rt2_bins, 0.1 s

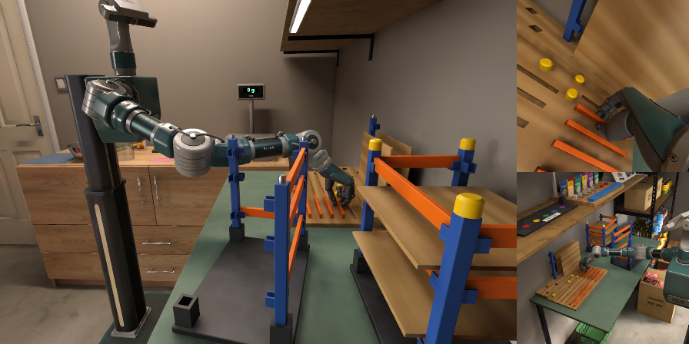R 759 -157 28, 2 0 -100, 100 1 2, 3, tips 15 38 124, 23 56 125, 6 56 125, -10 40 62, -21 40 56. Base. Camera 569 -986 400, -7 95 -31, 100 7 -2

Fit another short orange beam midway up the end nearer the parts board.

0 128 128 128 128 128 128 255 128 128 128 128 128 128 128 128 128 129 128 127 128 128 128 128 128 128
